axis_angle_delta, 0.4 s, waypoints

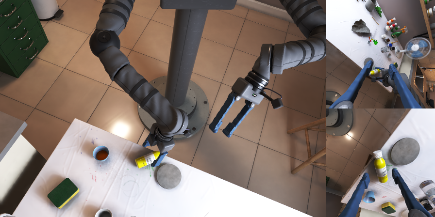R 648 -210 818, 8 -25 -97, 94 35 -1, 72. L 667 -1 1077, 54 -50 -67, 2 -79 61, 51. Camera 1005 -249 1837, -48 8 -88, 6 100 6

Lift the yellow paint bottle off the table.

right position: 0.5 -1.0 -4.6; rotation: 0.20 -0.89 -0.41 0.4; gripper: 6.1
left position: 0.0 0.0 0.0; rotation: 0.79 0.33 0.51 0.1
